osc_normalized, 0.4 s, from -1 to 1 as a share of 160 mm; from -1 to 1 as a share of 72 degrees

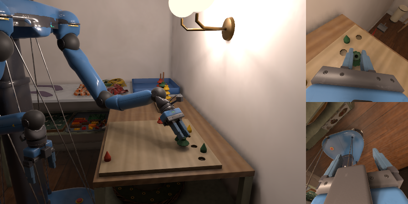R 202 -227 763, 0 0 -100, -8 -100 0, 94. L 736 4 877, 60 -47 -64, -62 -78 -1, 25. Base. Camera 794 -830 1276, -22 93 -29, 97 23 1

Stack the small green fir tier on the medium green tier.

[0.000, 0.000, 0.000, 0.000, 0.000, 0.000, -1.00, -0.001, 0.001, 0.164, 0.000, 0.000, 0.000, 0.99, 0.000, 0.000, 0.000]
